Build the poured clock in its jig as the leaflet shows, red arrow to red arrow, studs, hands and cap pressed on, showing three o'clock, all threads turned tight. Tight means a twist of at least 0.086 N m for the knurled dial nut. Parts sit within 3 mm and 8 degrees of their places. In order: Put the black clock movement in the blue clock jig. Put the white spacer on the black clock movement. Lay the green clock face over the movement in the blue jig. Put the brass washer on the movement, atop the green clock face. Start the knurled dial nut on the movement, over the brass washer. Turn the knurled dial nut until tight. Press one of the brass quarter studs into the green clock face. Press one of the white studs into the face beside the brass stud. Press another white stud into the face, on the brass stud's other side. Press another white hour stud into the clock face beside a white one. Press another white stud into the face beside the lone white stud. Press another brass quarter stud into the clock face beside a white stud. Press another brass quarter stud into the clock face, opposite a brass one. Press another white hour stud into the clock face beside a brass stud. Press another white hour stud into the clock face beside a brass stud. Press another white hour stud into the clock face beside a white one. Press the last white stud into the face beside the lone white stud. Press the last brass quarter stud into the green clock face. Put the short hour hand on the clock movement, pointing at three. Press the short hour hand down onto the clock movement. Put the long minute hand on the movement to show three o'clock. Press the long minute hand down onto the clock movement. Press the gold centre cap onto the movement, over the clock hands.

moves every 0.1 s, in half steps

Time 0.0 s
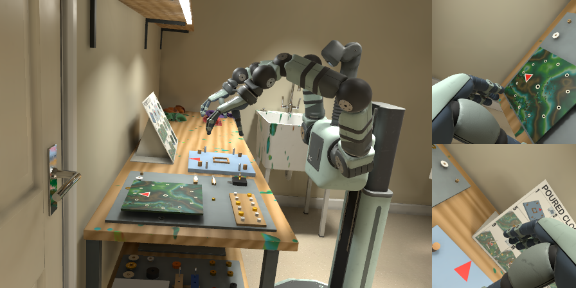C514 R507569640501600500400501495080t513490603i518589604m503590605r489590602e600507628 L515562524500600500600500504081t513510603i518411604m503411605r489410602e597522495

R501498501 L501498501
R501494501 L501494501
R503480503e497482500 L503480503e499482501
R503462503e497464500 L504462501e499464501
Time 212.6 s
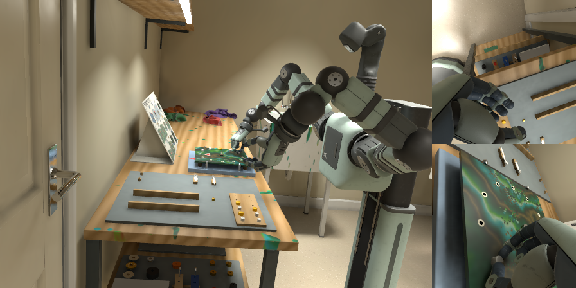C514 R539616664499600499431499428003t514527590i515548592m506538553r491536547e586517655 L527561467440524577485403519025t512479605i518442606m504442606r490442602e611542433

R501474493t500499500i500501500
R500456479t500499500
R500452449t500496500i499507500m500499503r500499503
R497458419t500493500i499510500m500499506r501498505
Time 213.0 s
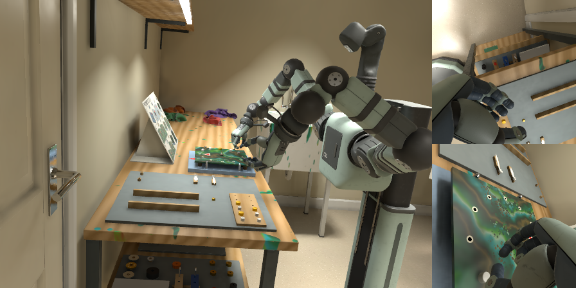C514 R539608658499600499431499428006t513525590i515550592m506538553r491536548e588511649 L527561467440524577485403520025t512479605i518442606m504442606r490442602e611542433

R494474403t500495500m500498506r501498506
R495490398m500500505
R495498395m500500504r500499503
R495500395
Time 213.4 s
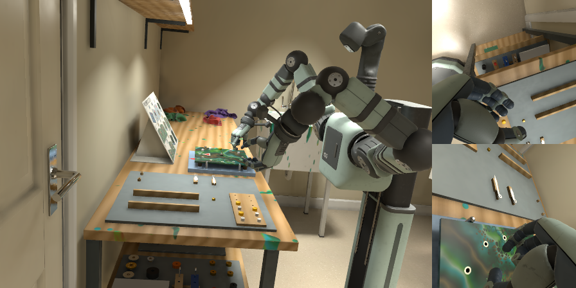C514 R538605636500600500431500428015t513520590i514558592m506536560r492534554e587504635 L527561467440524577485403519025t512479605i518442606m504442606r490442602e611542433

R496498397
R496498397r500500501
R495498395
R495500395
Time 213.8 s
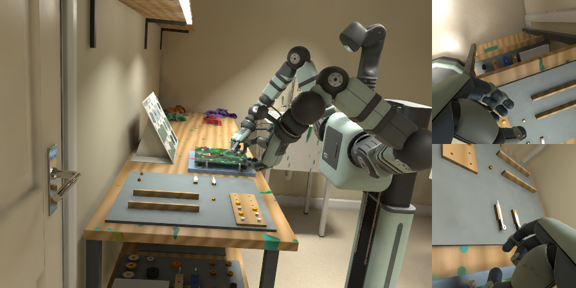C514 R536605613500600500431500428015t513520590i514558592m506536562r492533555e585500620 L527561467440524577485403519025t512479605i518442606m504442606r490442602e611542433

R495500398
R495498398
R495498398
R495500395
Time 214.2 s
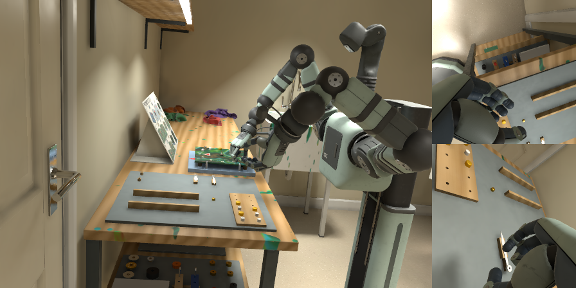C514 R535605590500600500431500428015t513520590i514558592m506536562r492534555e585499603 L527561467440524577485403519025t512479605i518442606m504442606r490442602e611542433

R495500395e507504430
R496500397e509502460
R495498398e506500481
R495498398e498504490
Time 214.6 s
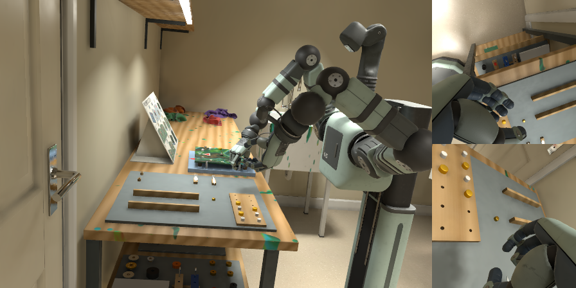C514 R533605566500600500431500428015t513520590i514558592m506536562r492534555e587500593 L527561466440524577485403519025t512479605i518442606m504442606r490442602e611542433

R495498398e490508491
R495500398e478514491
R497510402e464524489
R497522414e453534490
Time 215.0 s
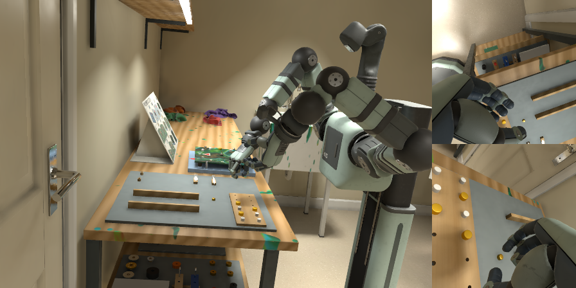C514 R532606544500600500431500428015t513520590i514558592m506536562r492534555e583503591 L527561467440524577485403519025t512479605i518442606m504442606r490442602e611542433

R498536436e451540485
R499546459e452542484
R500550476e454544488
R501548490e463538488
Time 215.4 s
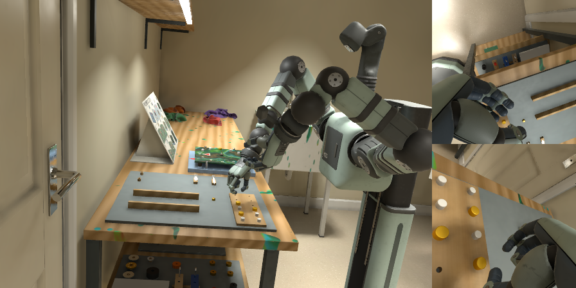C514 R531616533500600500431500428015t513520590i514558592m506536562r492534555e572512588 L527561467440524577485403519025t512479605i518442606m504442606r490442602e611542433

R501530499e480524490
hold
hold
R503498503
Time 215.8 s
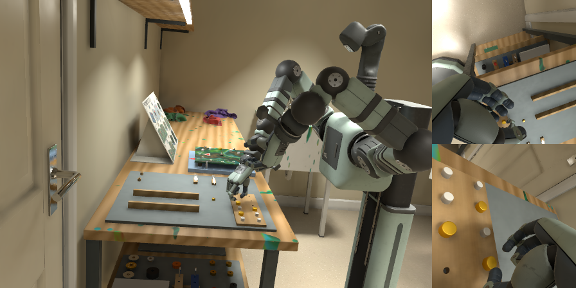C514 R531620533500600500431500428015t513520590i514558592m506536562r492534555e570514587 L527561467440524577485403519025t512479605i518442606m504442606r490442602e611542433

hold
hold
R501506501
R504514501t501501501i500498500
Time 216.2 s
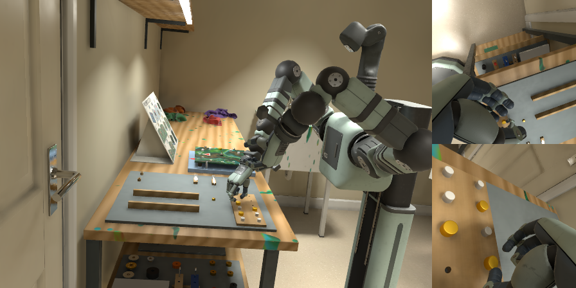C514 R531621533500600500431500428015t513520590i514558592m506536562r492534555e570515587 L527561467440524577485403519025t512479605i518442606m504442606r490442602e611542433

R504518501t501505500i500495500
R503514503i500495500e482516505
R501508501i501495500
Rt500502500i501495500
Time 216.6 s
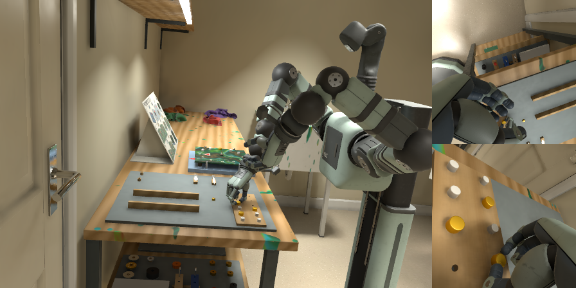C514 R532624532500600500431500428007t514525590i515552592m506536562r492534555e567517587 L527561467440524577485403519025t512479605i518442606m504442606r490442602e611541433

Rt500502500i501495500
Rt500502500i500495500
Rt500500499i500498499
Rt500502498i500497497m500500499r500500499
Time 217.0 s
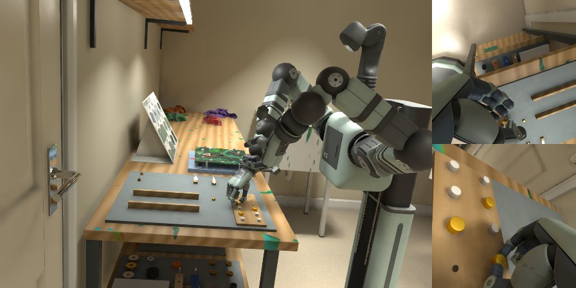C514 R532623532500600500431500428006t514525590i515550592m506536562r492534555e567517587 L527561467440524577485403519025t512479605i518442606m504442606r490442602e611542433

Rt501505497i501495496m500500497r500500497
hold
R501496501t501506498i501493497m500500497
R501488501m500500497r500500498
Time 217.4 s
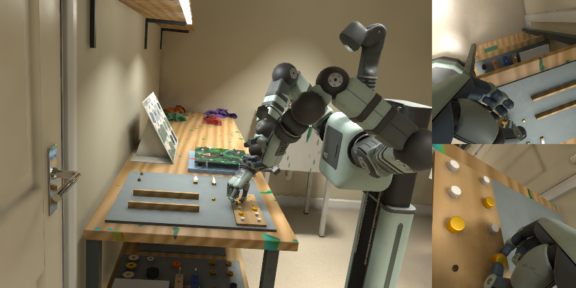C514 R532623532500600500431500428004t515526590i515550592m506537558r492534553e567517587 L527561467440524577485403519025t512479605i518442606m504442606r490442602e611542433

R503476503r500500498
R502458504m500500497r500500498
R499440507
R494432527m500500498r500500498
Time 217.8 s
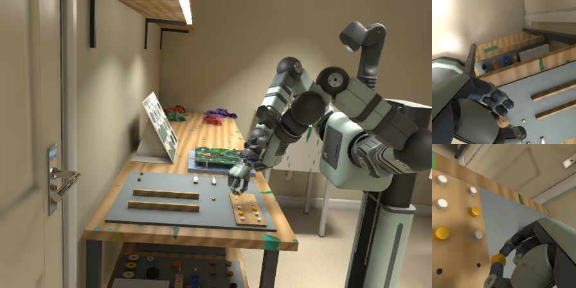C514 R531615533500600500431500428004t515526590i515549592m506537555r492534550e571512590 L527561467440524577485403519025t512479605i518442606m504442606r490442602e611542433

R487434553
R477454579m500501498r500501498
R472478596
R470492602
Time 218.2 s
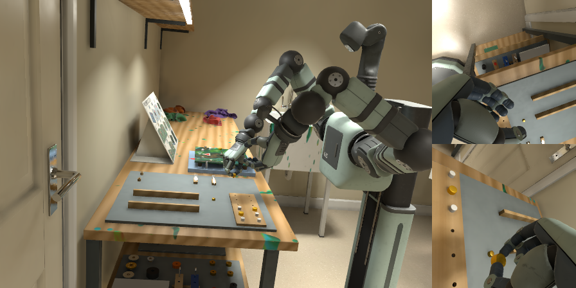C514 R527605548499600500431500428005t515526590i515549592m506537553r492534548e575506605 L527561467440524577485403519025t512479605i518442606m504442606r490442602e611541433

R470498602
R470498602t500506498r500501499
R471500603501502499500
R470500602
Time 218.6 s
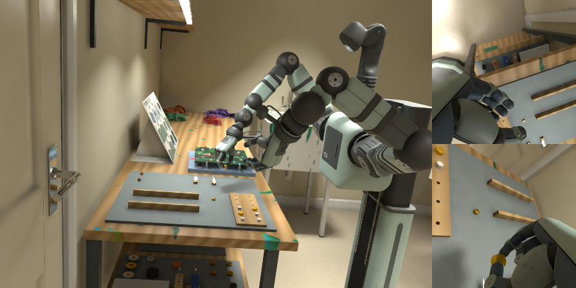C514 R519605573500600500430500428005t515526590i515549592m506538553r492535547e575507622 L527561467440524577485403519025t512479605i518442606m504442606r490442602e611542433

R470498602500500500500
R470498602
R470498602
R470500602
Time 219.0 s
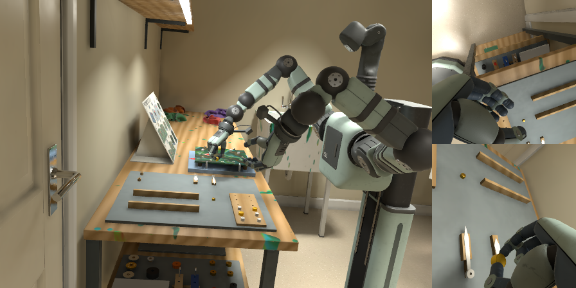C514 R512605596500600500431500428005t514526590i515549592m506538553r492535547e577510635 L527561467440524577485403519025t512479605i518442606m504442606r490442602e611542433

R471500601
R472500602
R471498601e504530544
R470498602
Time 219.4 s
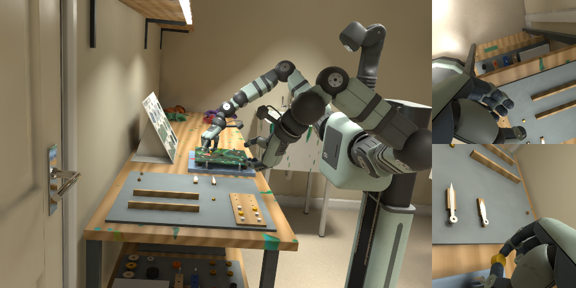C514 R505605618500600500431500428005t514526590i515549592m506538553r492535547e578515645 L527561467440524577485403519025t512479605i518442606m504442606r490442602e611542433

R470500602
R471500601
R471500598
R475508590
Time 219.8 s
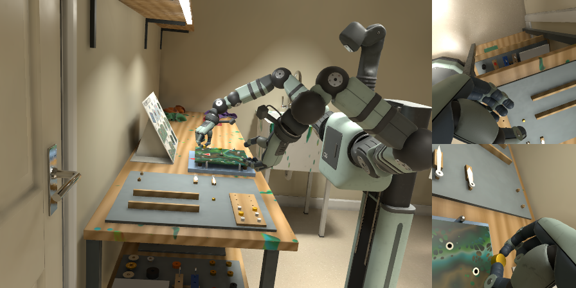C514 R498605640500600500431500428005t514526590i515549592m506538553r492535547e577523652 L527561467440524577485403519025t512479605i518442606m504442606r490442602e611542433

R478516578
R486524555
R492528533
R498518514
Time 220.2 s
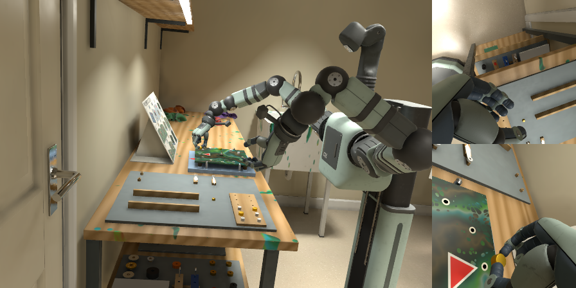C514 R495611650500600500431500428005t514526590i515549592m506538553r492535547e574532656 L527561467440524577485403519025t512479605i518442606m504442606r490442602e611542433

hold
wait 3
R501498499
hold
hold
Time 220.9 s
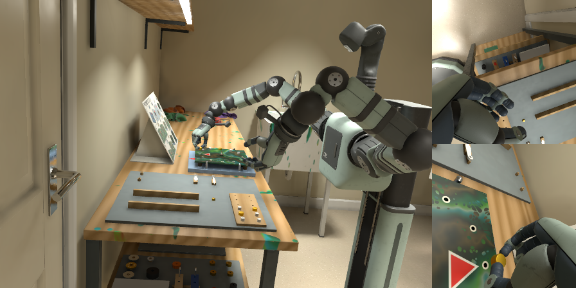C514 R494611650500600500431500428005t514526590i515549592m506538553r492535547e573532656 L527561467440524577485403519025t512479605i518442606m504442606r490442602e611542433

hold
R503506500501500499500
R501514499503500497500
R501516499
R503512500
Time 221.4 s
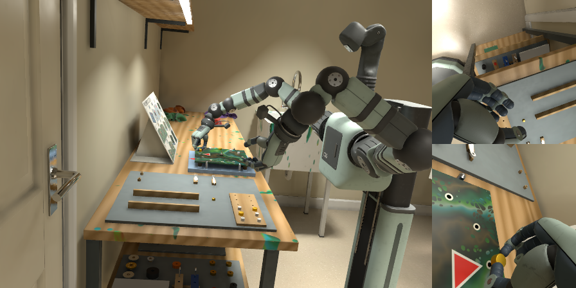C514 R494614650502600501431502428005t514526590i515549592m506538553r492535547e572533655 L527561467440524577485403519025t512479605i518442606m504442606r490442602e611542433

R503508500
R503506500
hold
hold
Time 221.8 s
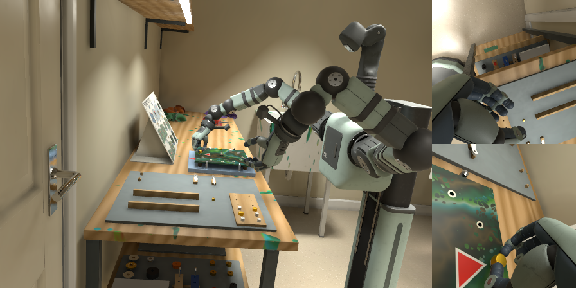C514 R495615650501600501431502428005t514526590i515549592m506538553r492535547e572534655 L527561467440524577485403519025t512479605i518442606m504442606r490442602e611542433

R501502501
hold
Rt501508496i502491495
R503502500t501515492i503485490m500500501r500500501
